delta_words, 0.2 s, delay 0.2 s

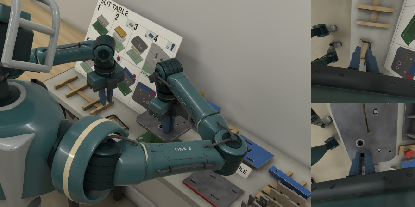R 38 962 1093, 1 100 1, 72 -1 70, 8. L -160 979 1250, -5 100 7, 80 0 60, 14. Base. Camera 1070, 0 62 78, 100 0 0

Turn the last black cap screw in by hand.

R down 1 tipaway 0 open 14 L right 0 open 8 B500500500
